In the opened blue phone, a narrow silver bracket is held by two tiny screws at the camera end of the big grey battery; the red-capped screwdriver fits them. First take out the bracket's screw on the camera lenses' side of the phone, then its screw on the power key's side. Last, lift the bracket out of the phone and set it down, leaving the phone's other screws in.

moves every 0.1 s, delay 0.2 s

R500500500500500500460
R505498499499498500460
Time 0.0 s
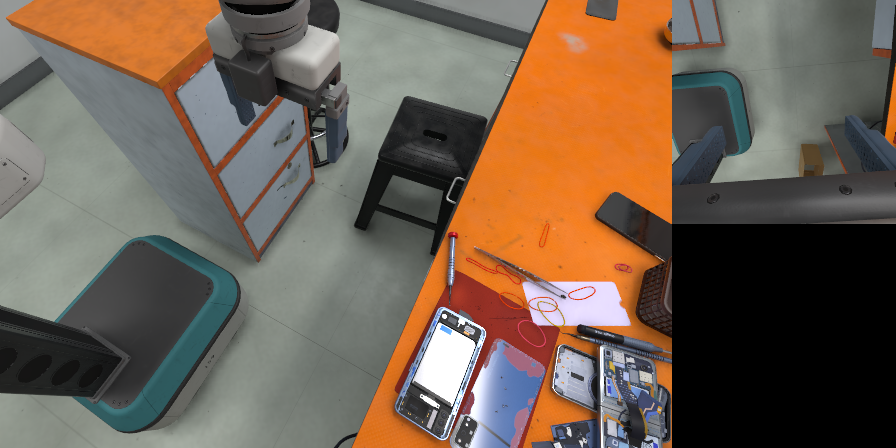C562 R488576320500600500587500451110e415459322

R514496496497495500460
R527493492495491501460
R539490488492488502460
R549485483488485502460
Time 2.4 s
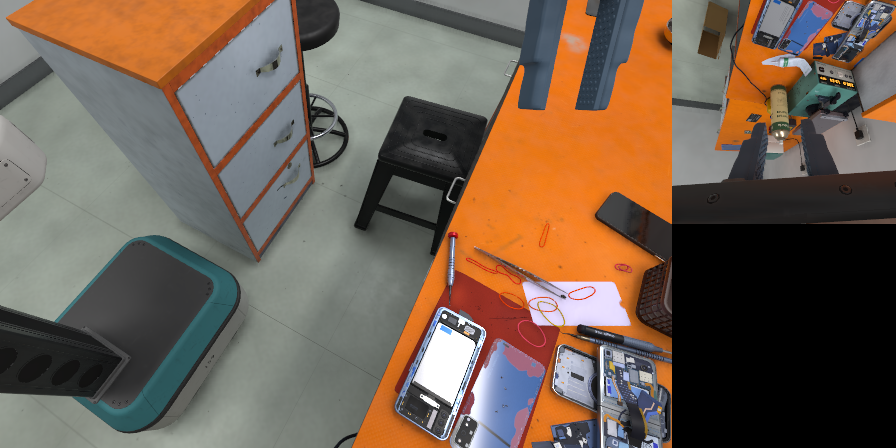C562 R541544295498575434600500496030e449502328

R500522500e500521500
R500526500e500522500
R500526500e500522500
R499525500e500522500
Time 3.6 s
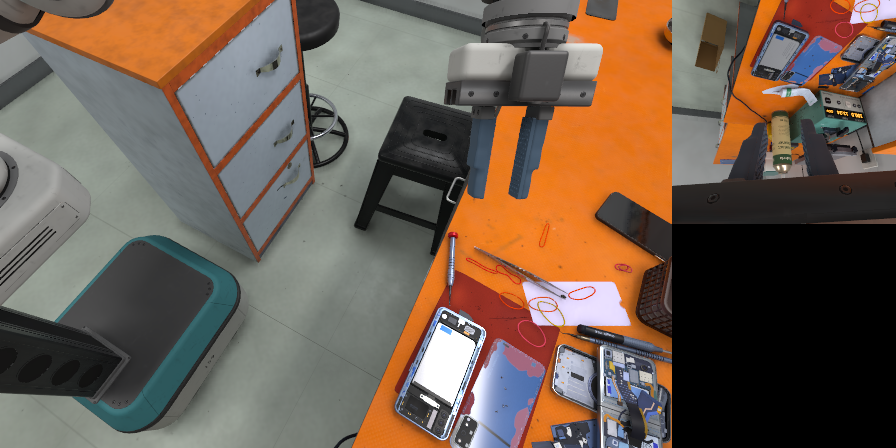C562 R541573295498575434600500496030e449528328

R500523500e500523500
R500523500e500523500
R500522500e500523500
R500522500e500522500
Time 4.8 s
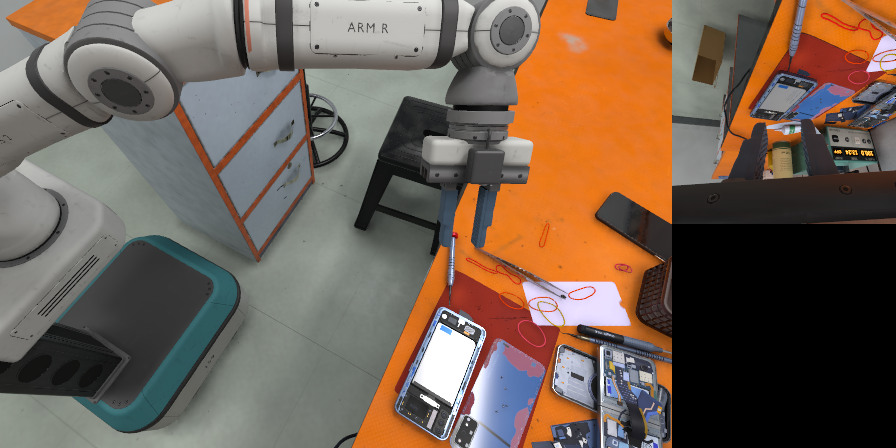C562 R541601295498575434600500496030e449557328

R500515500e500520500
R500510500e500513500
R500505500
hold
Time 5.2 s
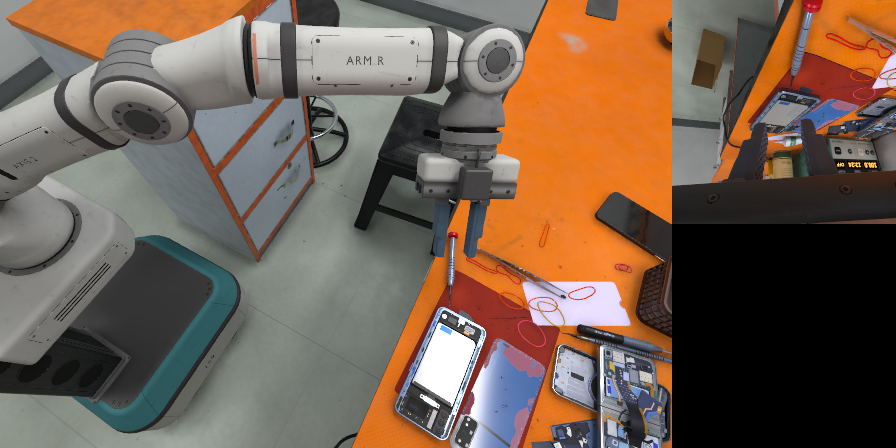C562 R541608295498575434600500496030e449567328

hold
hold
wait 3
R506510504500497500500
R512520508500495500500
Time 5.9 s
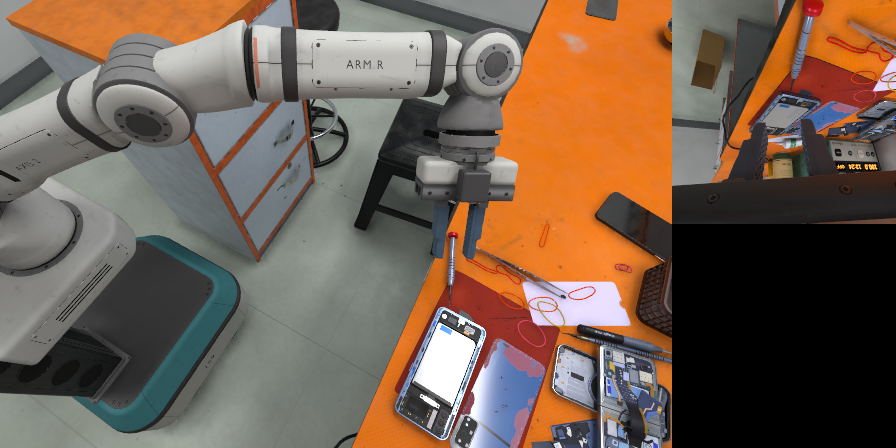C562 R541609295498575434600500496030e449567328

R513524509500494500500
R511521507500495500500
R506518504500497500500
R504517502
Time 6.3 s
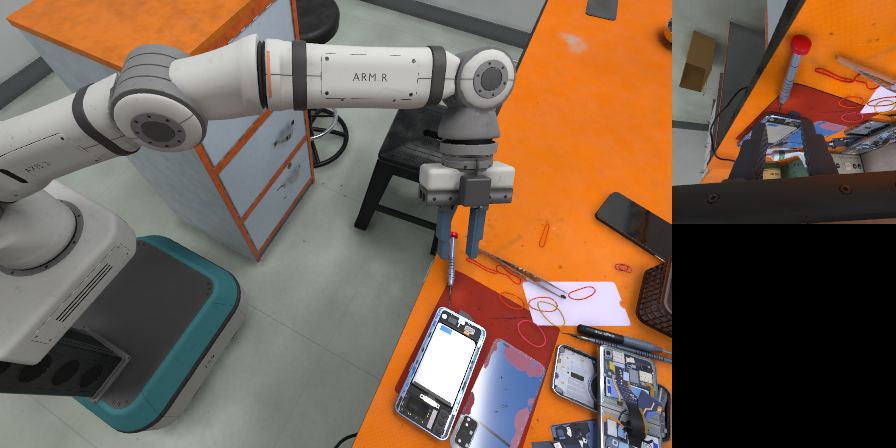C562 R545616298502575434600500503030e451571330

R500509500
R500503500
hold
hold
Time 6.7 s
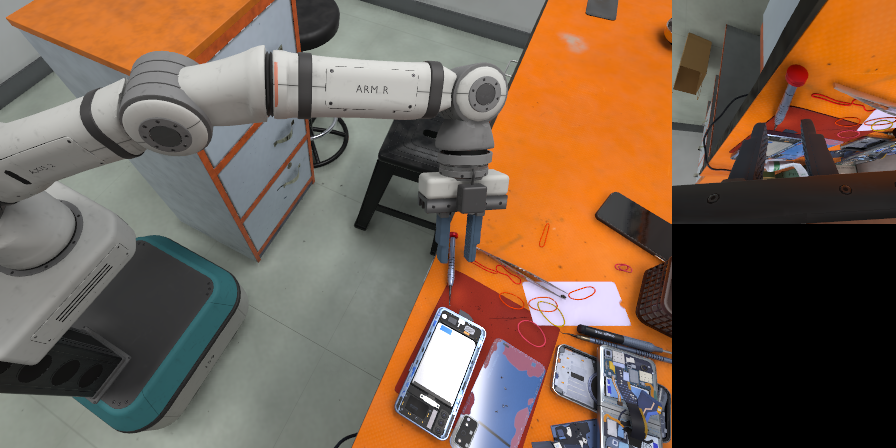C562 R546621299503575434600500505030e451574330

hold
R500501500
R500502500
R500503500
R500503500
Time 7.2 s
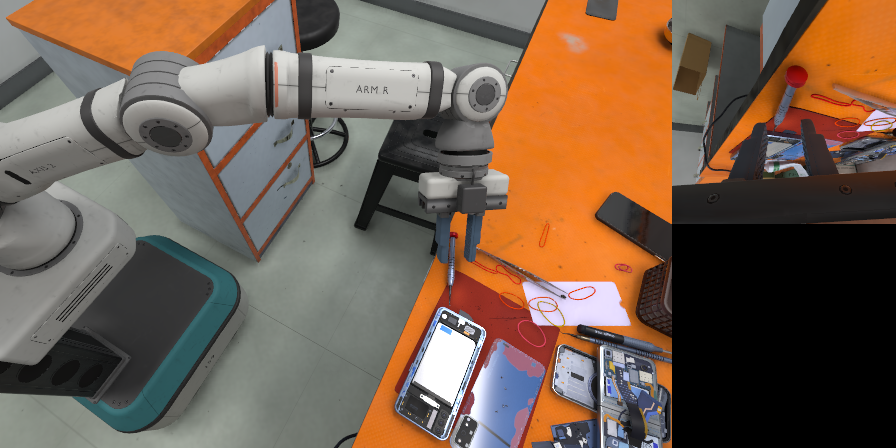C562 R546622299503575434600500505030e451574330

R500503500
R499504500
R499504500
R500503500
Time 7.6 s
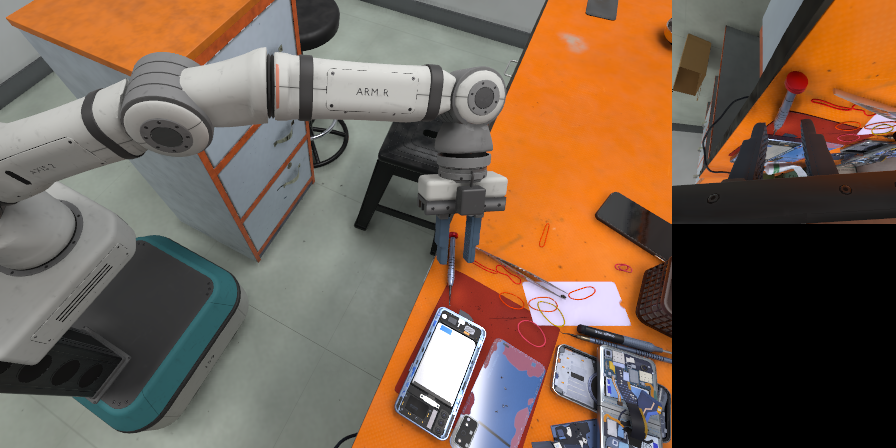C562 R546623299503575434600500505030e452574330

R501503500
R500503500
R500503500
R500503500500499500500
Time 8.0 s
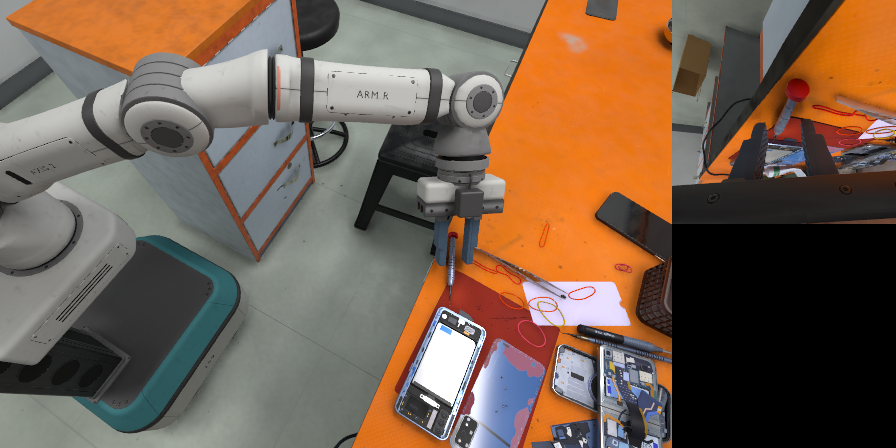C562 R546625299503575434600500504030e452574330

R500504500
R500503500
R500504500
R500504500
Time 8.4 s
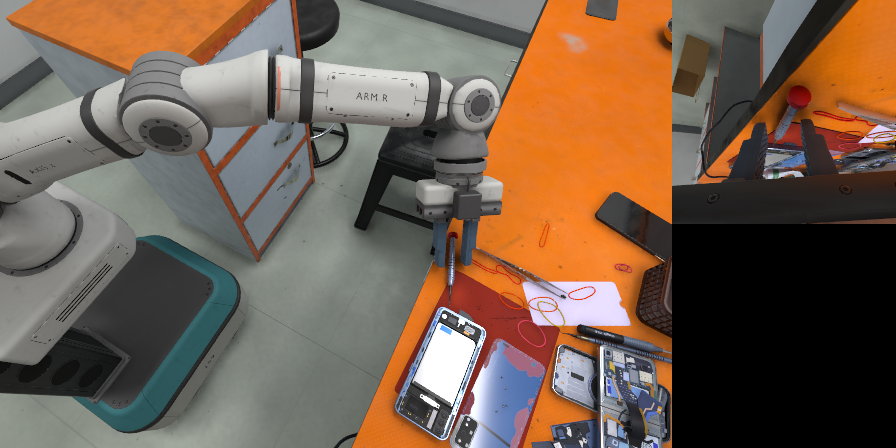C562 R546626299504575434600500505030e451574330

R499503499
hold
R500500500
hold
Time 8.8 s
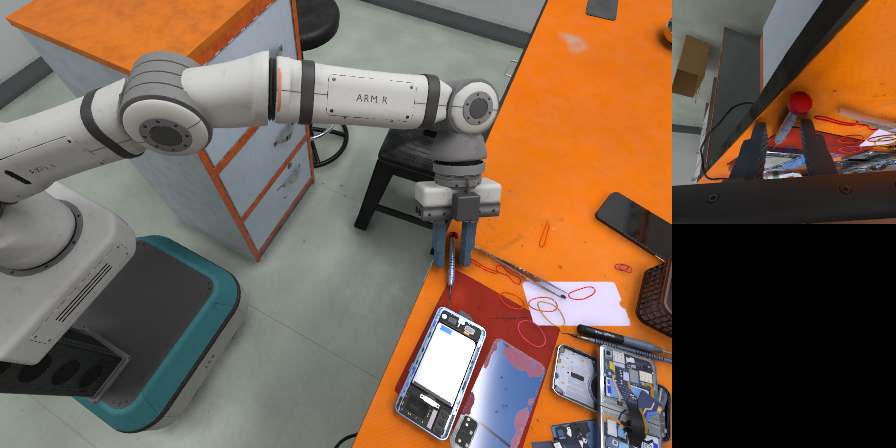C562 R546627299504575434600500505030e451574330

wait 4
R500500499500500500487
R500500499501500500470
hold
hold
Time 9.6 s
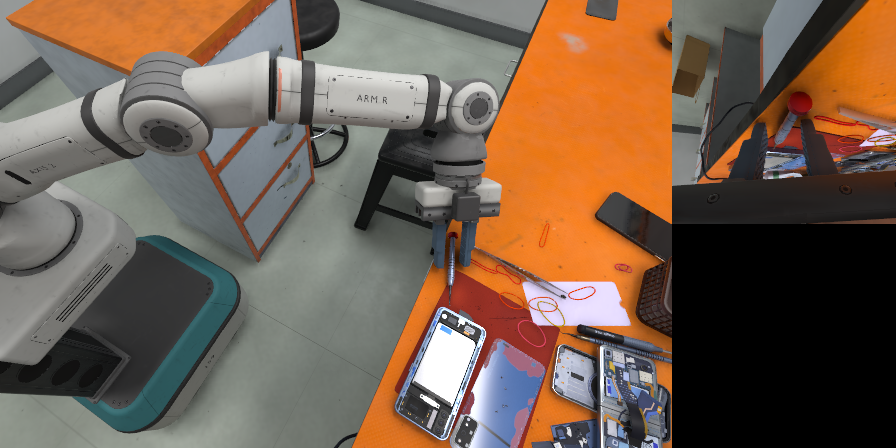C562 R546627299504575434600500505030e452574330

hold
hold
hold
hold
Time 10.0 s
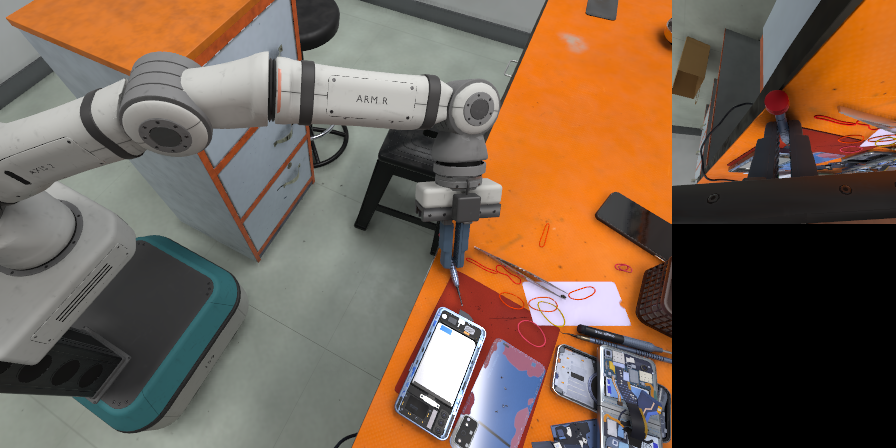C562 R546627299504576435600500505009e451574330

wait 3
R497490500
R493480500
R490474500
R490477499
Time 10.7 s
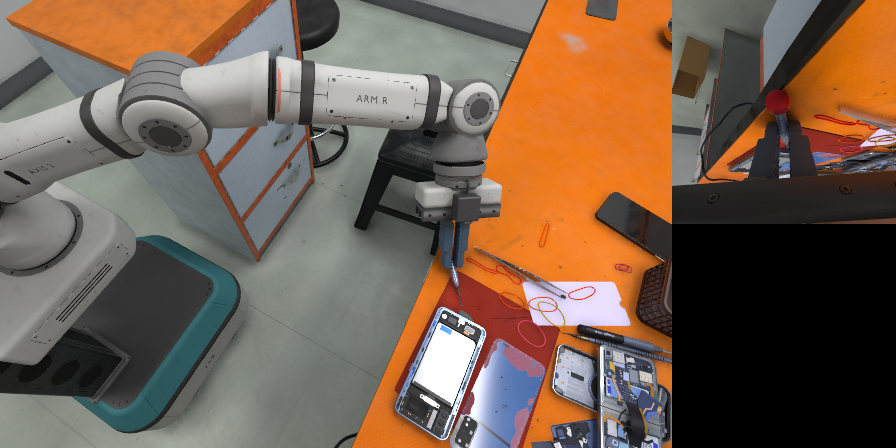C562 R546626299503576435600500505008e451573330

R494486499
hold
R500500500
hold
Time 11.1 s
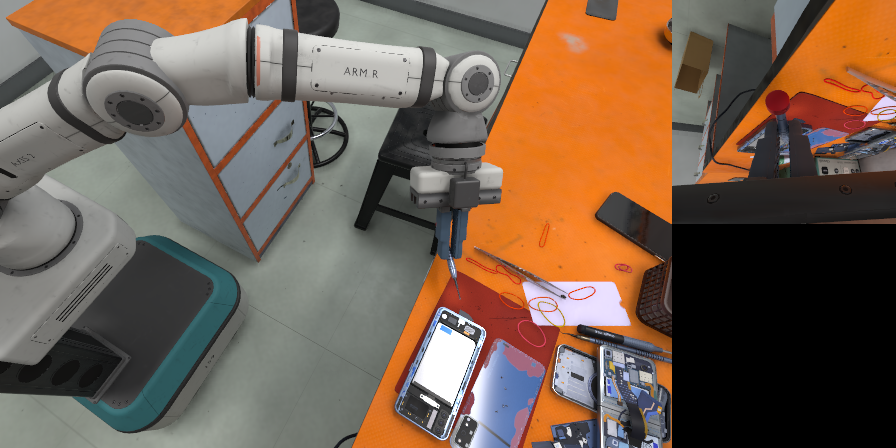C562 R542617298504576435600500505008e448564330

hold
hold
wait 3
R500498497500504497500
R500496494500509493500
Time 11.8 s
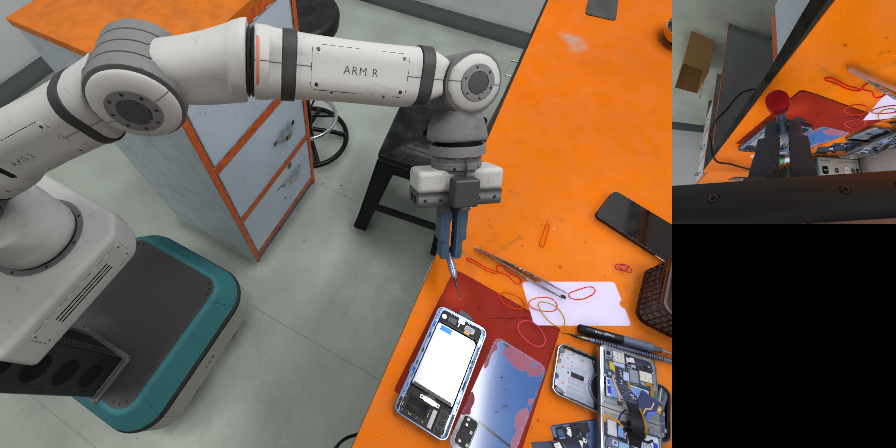C562 R542617298504576435600500505008e448564330

R500493490500515487500
R500491487499520483500
R500490483499524479500
R499489481499527477500
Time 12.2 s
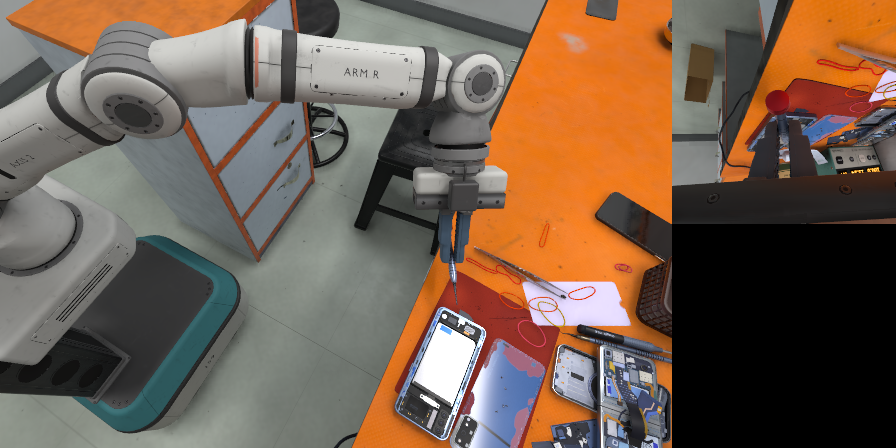C562 R542614295503575434598483486008e448564328

R499487481500528475500
R499487481500527475500
R498488481499527475500
R498488481499527475500
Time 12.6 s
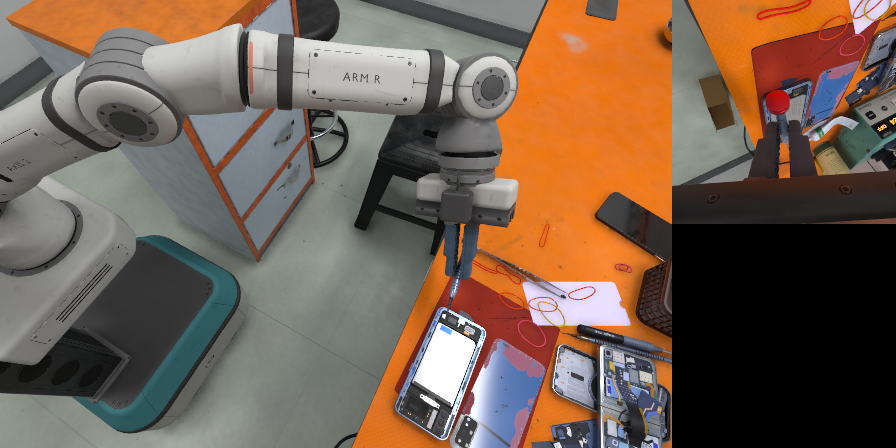C562 R542610288502574433578456455008e448564326

R498488481499527475500
R498488481499527475500
R497488481499527475500
R496488481499527474500
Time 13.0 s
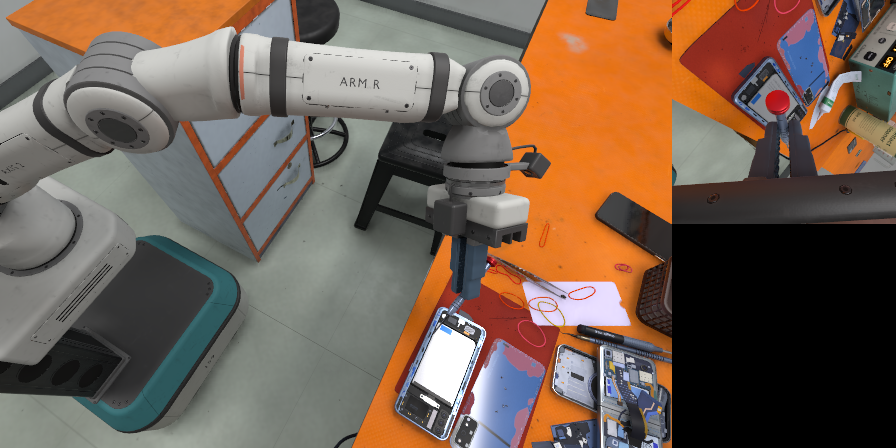C562 R541605280502572431536435433008e447563322

R496488481499527474500
R496488482498527474500
R496488481498527474500
R496488481498526474500
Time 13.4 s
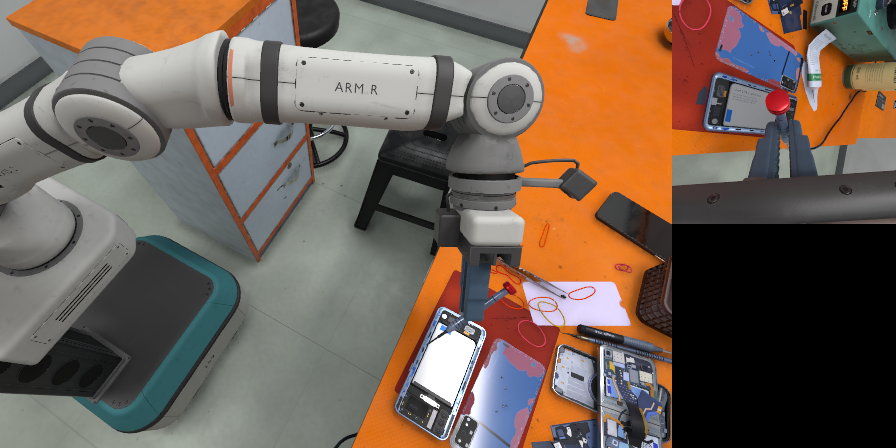C562 R540600272500571429483430431008e447562319

R495487481498526474500
R495488482498526474500
R495487482498526473500
R495487482498525473500
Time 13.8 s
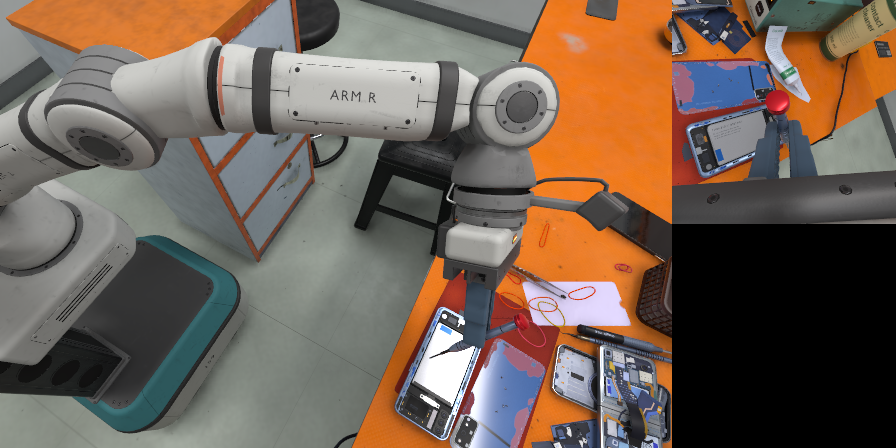C562 R538595264499568427435444449008e446562316

R494488482498525473500
R493488482498525474500
R494490484498521478500
R496492488498517482500
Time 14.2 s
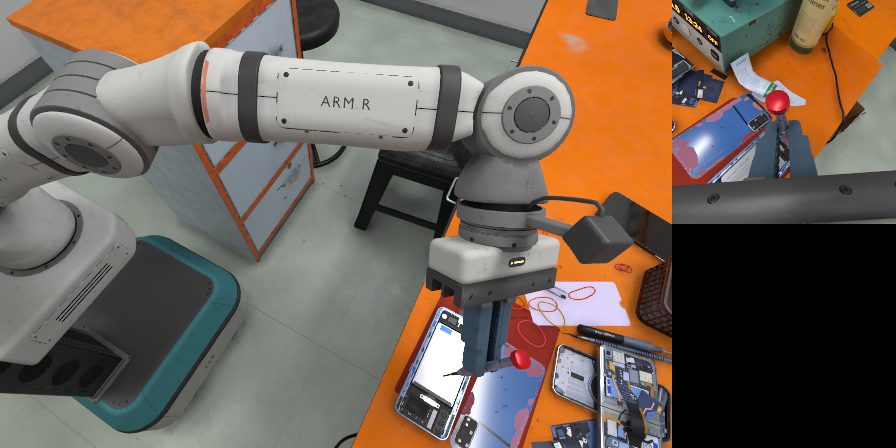C562 R536590257497567426405475480008e445561312

R497494492498512487500
R498496494499508492500
R499498497499504496500
hold
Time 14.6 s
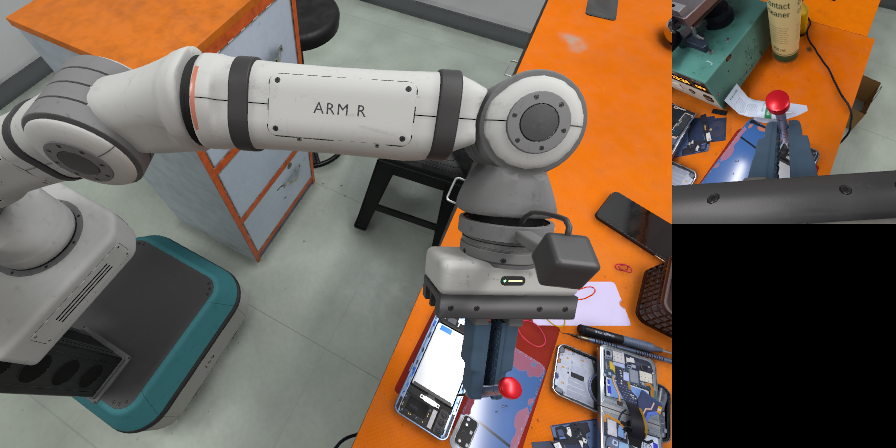C562 R534587252496566425400497503008e445560310

hold
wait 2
R500501500
R500508500e500508500
R500516500e500516500
